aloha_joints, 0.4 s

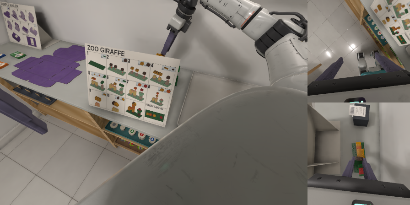R joints 85 68 -67 80 -90 87 -12, 553 -443 202, 32 15 -93, 41 -91 -1, 30. L joints 120 39 -86 114 121 -100 78, 346 138 295, 0 0 -100, 0 -100 0, 128. Torso joints 338. Base. Head -37 52. Camera 130 -46 500, 49 -37 -78, -60 -80 0
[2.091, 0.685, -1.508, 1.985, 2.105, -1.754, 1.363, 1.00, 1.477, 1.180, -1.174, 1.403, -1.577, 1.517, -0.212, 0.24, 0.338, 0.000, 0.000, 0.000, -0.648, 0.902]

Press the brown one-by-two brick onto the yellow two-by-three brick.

[2.091, 0.685, -1.508, 1.985, 2.105, -1.754, 1.363, 1.00, 1.495, 1.032, -1.171, 1.167, -1.558, 1.545, -0.514, 0.16, 0.338, 0.000, 0.000, 0.000, -0.647, 0.901]
